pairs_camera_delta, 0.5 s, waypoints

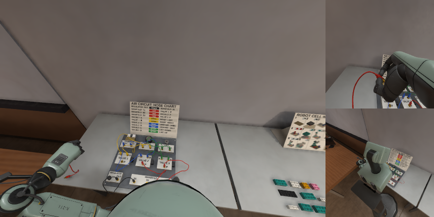R -451 221 578, -27 28 92, 43 -82 38, 0, tips 23 42 128, 25 67 130, 8 54 76, -13 52 68. Base. Head 3 44. Camera 889, 0 -72 -70

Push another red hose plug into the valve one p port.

position x=+80 y=+52 z=+108 rotation rx=+4.6 ry=+0.6 rz=+34.0 thumb thumb_x=+3 thumb_y=+18 thumb_z=-10 index index_x=+4 index_y=-17 index_z=-10 middle middle_x=+0 middle_y=-1 middle_z=+0 ring ring_x=+0 ring_y=+0 ring_z=+0 | base forward=+0 left=+0 turn_left=+0.0
